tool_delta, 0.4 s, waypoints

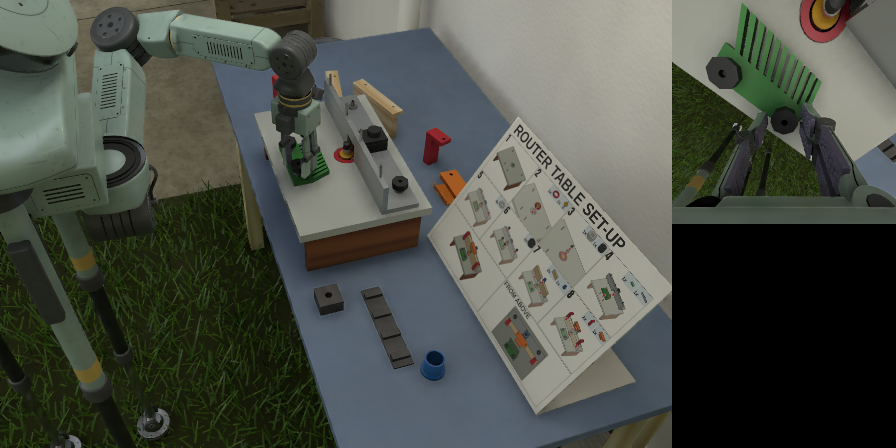R -74 862 1036, 0 100 -1, 85 0 -53, 41. Base. Camera 1030, 0 71 70, 100 -1 0

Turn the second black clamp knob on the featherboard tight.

R500500499499500398500 B501501500
